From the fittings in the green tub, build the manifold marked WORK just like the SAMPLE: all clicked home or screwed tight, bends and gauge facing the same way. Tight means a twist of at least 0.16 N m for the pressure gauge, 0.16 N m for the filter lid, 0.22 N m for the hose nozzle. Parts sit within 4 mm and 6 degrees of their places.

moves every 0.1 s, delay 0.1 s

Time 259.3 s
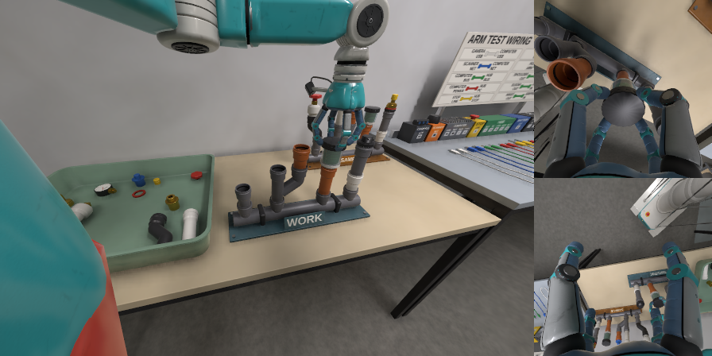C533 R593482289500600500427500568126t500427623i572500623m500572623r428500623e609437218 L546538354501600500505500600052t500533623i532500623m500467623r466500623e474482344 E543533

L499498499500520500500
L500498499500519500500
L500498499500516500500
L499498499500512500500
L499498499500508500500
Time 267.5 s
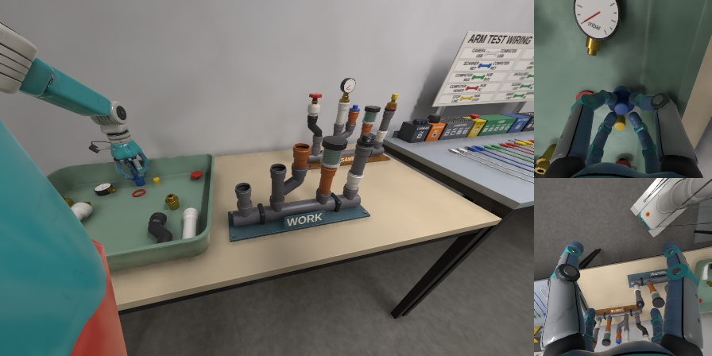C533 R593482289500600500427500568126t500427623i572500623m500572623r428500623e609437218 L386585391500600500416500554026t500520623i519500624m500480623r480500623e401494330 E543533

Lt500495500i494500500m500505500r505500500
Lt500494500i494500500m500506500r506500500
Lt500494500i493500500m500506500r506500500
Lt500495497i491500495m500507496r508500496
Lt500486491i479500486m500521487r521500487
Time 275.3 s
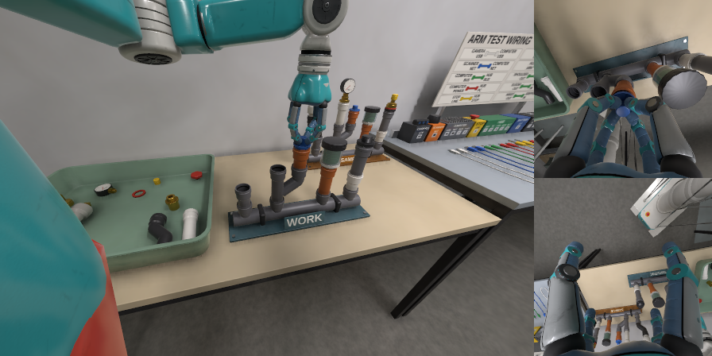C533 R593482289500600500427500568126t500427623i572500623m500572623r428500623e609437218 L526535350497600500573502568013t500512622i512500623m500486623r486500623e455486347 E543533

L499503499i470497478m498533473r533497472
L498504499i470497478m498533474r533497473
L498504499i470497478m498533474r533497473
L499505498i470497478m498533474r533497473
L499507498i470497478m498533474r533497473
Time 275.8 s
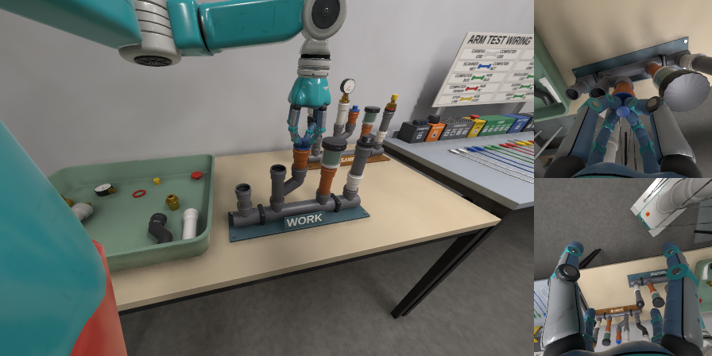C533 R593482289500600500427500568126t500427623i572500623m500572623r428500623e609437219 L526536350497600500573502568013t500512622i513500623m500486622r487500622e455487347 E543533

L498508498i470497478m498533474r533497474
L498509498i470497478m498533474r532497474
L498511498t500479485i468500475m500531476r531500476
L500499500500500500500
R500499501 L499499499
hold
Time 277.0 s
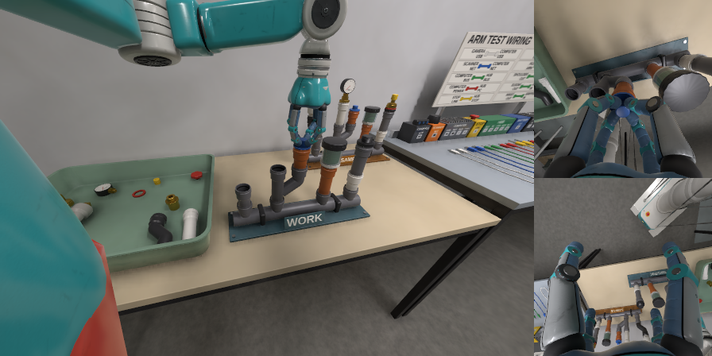C533 R594482289500600500427500568126t500427623i572500623m500572623r428500623e609437219 L526536350497600500573502568013t500512622i512500623m500486622r486500622e455487347 E543533

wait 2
Lt500489494i482500490m500518490r518500490
L499499498t500499500i499500500m500501500r501500500
L499498498t500501500i501500500m500499500r499500500
L499497498t500502500i502500500m500498500r498500500
Lt500503499i503500499m500497499r497500499
L499496499t500508500i509500500m500492500r492500500
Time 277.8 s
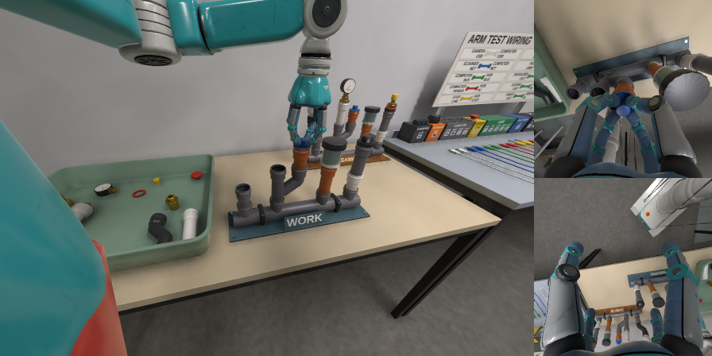C534 R594482289500600500427500568126t500427623i572500623m500572623r428500623e609437218 L526536350497600500573502568019t500515623i516500624m500484623r484500623e455487347 E543533

L499488499500497499500t500519500i518500499m500484500r484500500
L498481499500493498500t500524501i523500500m500478501r478500501
L495482498500487497500t500517500
L491487496501483497500t500508500
L487490495501481497500r495500500
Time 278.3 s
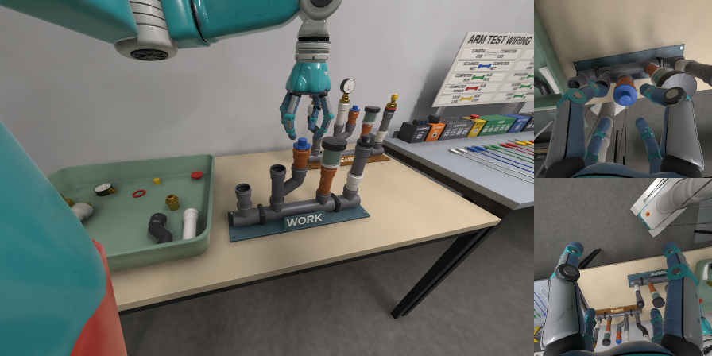C533 R594482289500600500427500568126t500427623i572500623m500572623r428500623e609437218 L524529350500600500563500578064t500540623i538500623m500462623r463500623e453485348 E543533

L485492494500481496500
L482494494500481496500
L480496493500481497500
L478499492499481497500
L476501492499481497500
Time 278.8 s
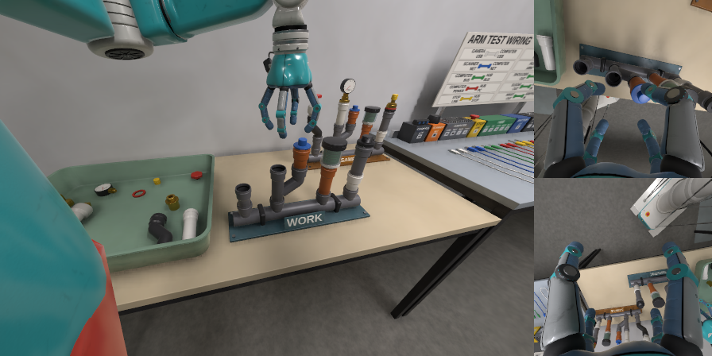C533 R594482289500600500427500568126t500427623i572500623m500572623r428500623e609437219 L514527346506600502528496596068t500541623i540500623m500460623r460500623e439485347 E543533

L474503493499481498500
L473506492499481498500
L471509492499481498500
L469511492498481498500
L468514492498481499500
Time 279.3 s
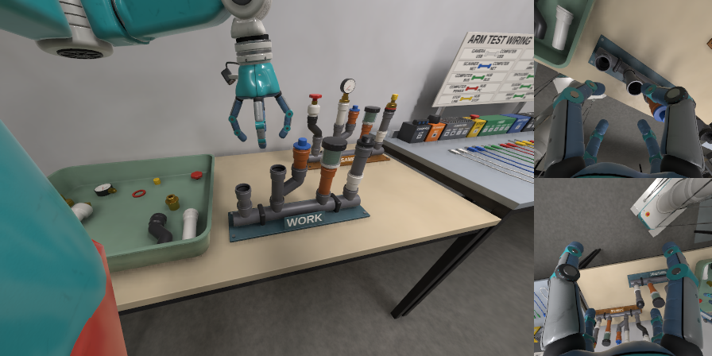C533 R594482289500600500427500568126t500427623i572500623m500572623r428500623e609437219 L501531343509600503496497600068t500541623i540500623m500460623r460500623e426484345 E543533

L467516492499481499500
L465519491499481499500
L464522491498481500500
L463525492498481501500
L463527493499481501500
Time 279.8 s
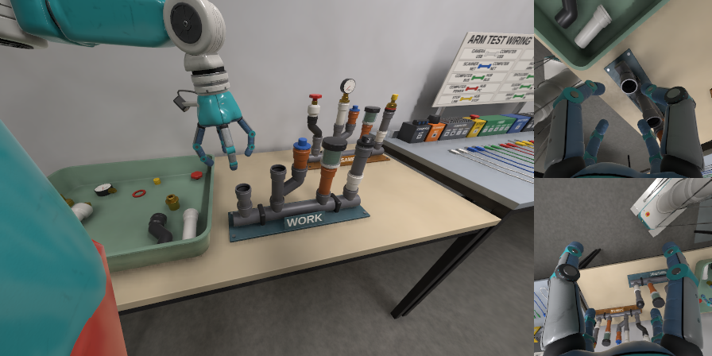C533 R594482289500600500427500568126t500427623i572500623m500572623r428500623e609437219 L483542339509599503460501592068t500541623i540500623m500460623r460500623e407481338 E543533

L463529492499481501500
L462532492499481501500
L462534493499481502500
L464535494499481502500
L468534494499482503500
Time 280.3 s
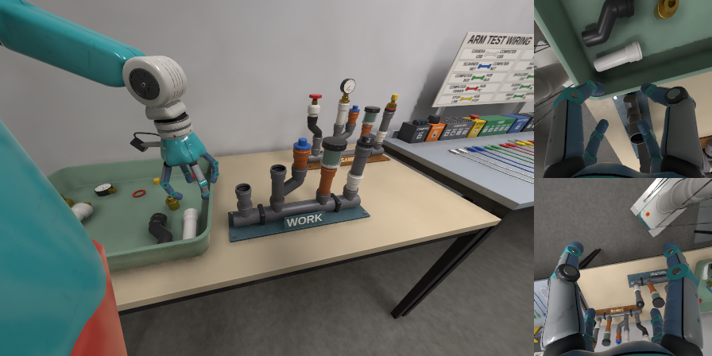C533 R594482289500600500427500568126t500427623i572500623m500572623r428500623e609437219 L463560335506600504431501572068t500541623i540500623m500460623r460500623e395476329 E543533

L473531495500483503500
L480526496500485503500
L487520497500487503500
L493510499500492502500
L497503499
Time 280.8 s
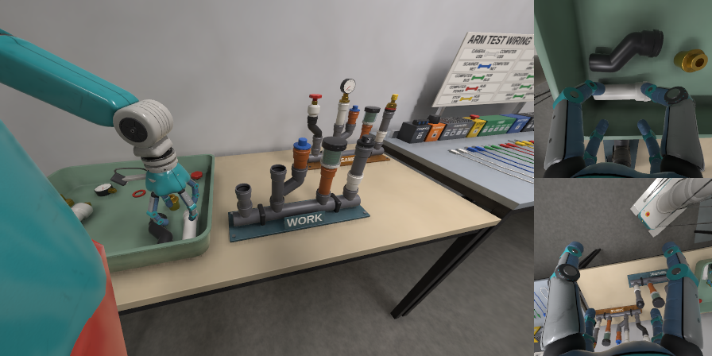C533 R594482289500600500427500568126t500427623i572500623m500572623r428500623e609437219 L451575333499600504413498550068t500541623i540500623m500460623r460500623e391482325 E543533

L499499500
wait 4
L500498500
hold
L500498500
hold
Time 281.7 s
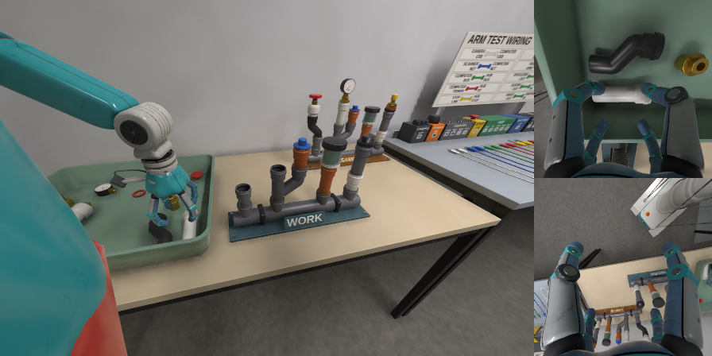C533 R594482289500600500427500568126t500427623i572500623m500572623r428500623e609437219 L451576334499600504413497549068t500541623i540500623m500460623r460500623e391483325 E543533

hold
L504508501501499500500
L507519502
L506526502
L503526502
L502522500
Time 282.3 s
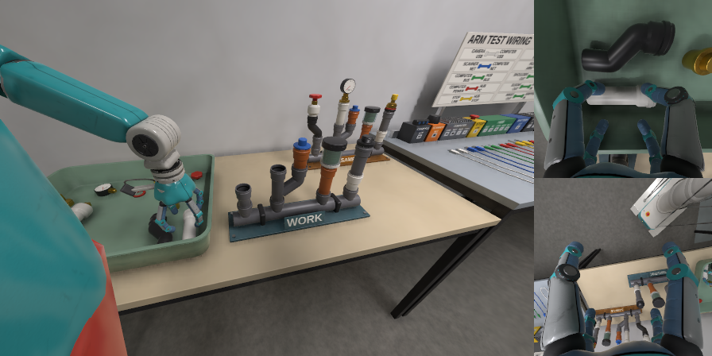C533 R594482289500600500427500568126t500427623i572500623m500572623r428500623e609437219 L453583334499600505412497548068t500541623i540500623m500460623r460500623e392491324 E543533

L501516499
L500508500
hold
hold
hold
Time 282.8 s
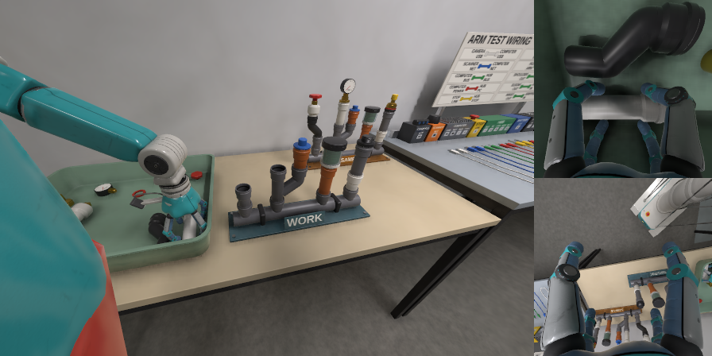C533 R594482289500600500427500568126t500427623i572500623m500572623r428500623e609437219 L454591335499600505412497548068t500541623i540500623m500460623r460500623e394498323 E543533

Lt500495500i495500500m500505500r505500500
L499499499
Lt500495500i495500500m500505500r505500500
Lt500495500i495500500m500505500r505500500
L500498500t500495500i495500500m500506500r505500500
Lt500501500i495500500m500506500r501500500
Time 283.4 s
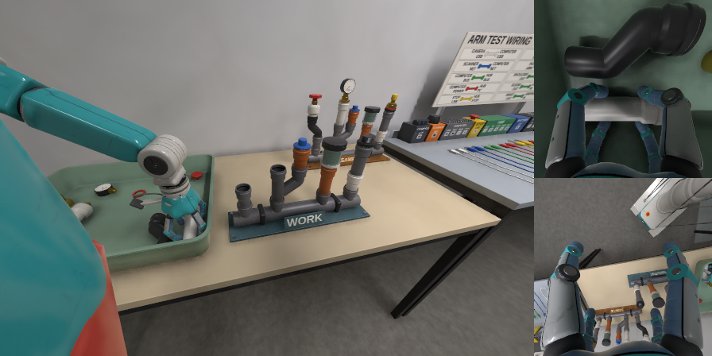C533 R594482289500600500427500568126t500427623i572500623m500572623r428500623e609437219 L454591334499600505412497548055t500534623i534500623m500466623r465500623e394498323 E543533

Lt500501500i495500500m500506500
Li495500500m500506500
Li500500501m500506500
Lt500490497i488500496m500513495r515500496
Lt500480493i474500488m500525487r528500489
Lt500474489i465500480m500534479r535500482
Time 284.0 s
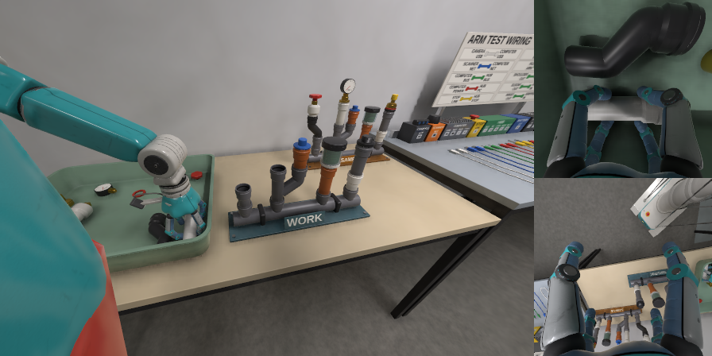C533 R594482289500600500427500568126t500427623i572500623m500572623r428500623e609437219 L454591335499600505412497548045t500531622i529500623m500473623r471500622e394498323 E543533

Lt500480491r529500485
L500491499i467500482m500532481r527500486
L500477499i468500483m500531482
L499470500502502499500
L498473501506505497500
